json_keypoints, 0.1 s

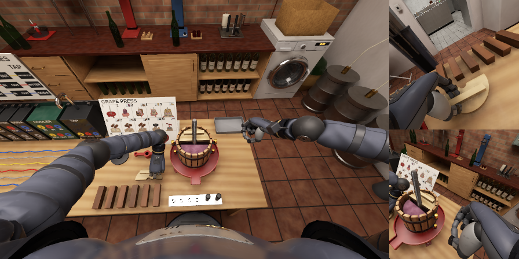R 437 -199 323, -10 38 -92, 97 26 0, 0, tips 17 39 106, 19 51 107, 6 44 68, -10 41 61, -21 40 55. L 400 222 34, -1 21 -98, 100 4 0, 18, tips 15 -30 125, 24 -63 126, 6 -63 126, -10 -40 66, -22 -39 59. Base. Head 0 55. Camera 122 -1 832, 57 0 -82, 0 -100 0
{"right": {"points": [449.4, -244.6, 433.3, 427.5, -201.2, 323.2, 446.8, -195.9, 323.2], "thumb": [17.3, 39.4, 105.7], "index": [19.3, 51.1, 107.3], "middle": [6.2, 43.7, 68.3], "ring": [-9.7, 41.4, 61.0], "little": [-21.3, 40.4, 55.2]}, "left": {"points": [401.6, 197.1, 151.7, 419.2, 222.9, 34.3, 381.5, 221.4, 34.4], "thumb": [14.7, -30.3, 124.8], "index": [23.8, -62.6, 125.9], "middle": [6.2, -63.5, 125.6], "ring": [-10.0, -40.2, 66.0], "little": [-21.6, -39.2, 59.3]}, "base": [0.0, 0.0, 0.000], "head": [0.000, 0.961]}

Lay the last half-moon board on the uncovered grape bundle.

{"right": {"points": [449.2, -244.3, 433.4, 427.2, -200.9, 323.3, 446.8, -195.6, 323.3], "thumb": [17.5, 40.6, 105.1], "index": [19.5, 49.4, 106.7], "middle": [6.2, 43.8, 68.3], "ring": [-9.8, 41.6, 61.4], "little": [-21.0, 40.4, 55.3]}, "left": {"points": [401.5, 196.7, 149.2, 410.4, 222.1, 31.8, 390.4, 221.3, 31.8], "thumb": [14.6, -34.9, 124.8], "index": [23.8, -55.6, 125.9], "middle": [6.2, -57.5, 125.6], "little": [-21.1, -39.0, 58.6]}}
